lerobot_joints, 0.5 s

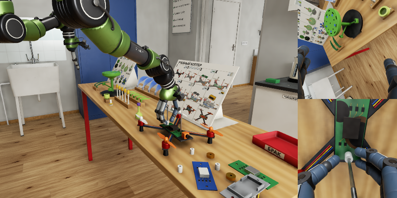R joints -12 20 47 -17 -32 -153, 591 -123 834, -6 1 -100, -100 5 6, 26, tips 0 -22 145, 12 21 146, -12 21 146. L joints 34 0 109 0 -103 0, 482 494 1065, 59 41 -70, -58 -39 -72, 126, tips 0 75 145, 12 -74 147, -12 -74 147. Torso joints 830. Base. Camera 47 -690 1148, 59 76 -27, 79 -62 -1
{"right_j1.pos": -12.4, "right_j2.pos": 19.8, "right_j3.pos": 46.9, "right_j4.pos": -17.0, "right_j5.pos": -32.1, "right_j6.pos": -152.7, "right_grip.pos": 20, "right_thumb_x.pos": 0.0, "right_thumb_y.pos": -21.8, "right_thumb_z.pos": 145.2, "right_index_x.pos": 11.5, "right_index_y.pos": 20.8, "right_index_z.pos": 146.3, "right_middle_x.pos": -11.5, "right_middle_y.pos": 20.8, "right_middle_z.pos": 146.2, "left_j1.pos": 34.2, "left_j2.pos": -0.2, "left_j3.pos": 109.1, "left_j4.pos": -0.2, "left_j5.pos": -103.0, "left_j6.pos": 0.2, "left_grip.pos": 100, "left_thumb_x.pos": 0.0, "left_thumb_y.pos": 75.2, "left_thumb_z.pos": 145.4, "left_index_x.pos": 11.5, "left_index_y.pos": -74.1, "left_index_z.pos": 146.5, "left_middle_x.pos": -11.5, "left_middle_y.pos": -74.1, "left_middle_z.pos": 146.5, "t1.pos": 829.7, "forward.pos": 0.0, "left.pos": 0.0, "turn_left.pos": 0.0}

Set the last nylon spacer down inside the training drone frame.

{"right_j1.pos": -12.4, "right_j2.pos": 19.8, "right_j3.pos": 46.9, "right_j4.pos": -17.1, "right_j5.pos": -32.1, "right_j6.pos": -152.8, "right_grip.pos": 9, "right_thumb_x.pos": 0.0, "right_thumb_y.pos": -13.7, "right_thumb_z.pos": 145.3, "right_index_x.pos": 11.5, "right_index_y.pos": 13.0, "right_index_z.pos": 146.5, "right_middle_x.pos": -11.5, "right_middle_y.pos": 13.2, "right_middle_z.pos": 146.4, "left_j1.pos": 34.2, "left_j2.pos": -0.1, "left_j3.pos": 109.1, "left_j4.pos": -0.2, "left_j5.pos": -103.0, "left_j6.pos": 0.2, "left_grip.pos": 100, "left_thumb_x.pos": 0.0, "left_thumb_y.pos": 75.2, "left_thumb_z.pos": 145.4, "left_index_x.pos": 11.5, "left_index_y.pos": -74.1, "left_index_z.pos": 146.5, "left_middle_x.pos": -11.5, "left_middle_y.pos": -74.1, "left_middle_z.pos": 146.5, "t1.pos": 829.7, "forward.pos": 0.1, "left.pos": 0.0, "turn_left.pos": 0.0}
